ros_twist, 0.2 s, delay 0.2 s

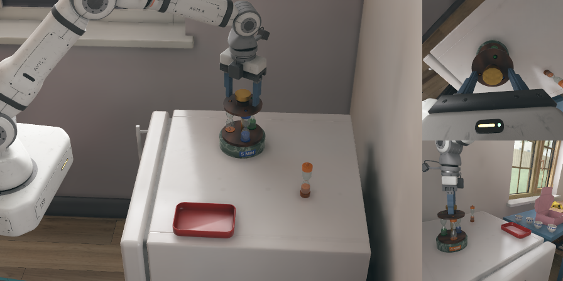R 619 281 159, 0 -1 -100, 93 -38 0, 70. Camera 843 -1229 1174, -16 78 -60, 98 19 -2

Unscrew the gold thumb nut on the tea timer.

twist: {linear: {x: 0.000, y: 0.001, z: -0.002}, angular: {x: 0.00, y: 0.00, z: 0.00}}
gripper: {position: 0.030}
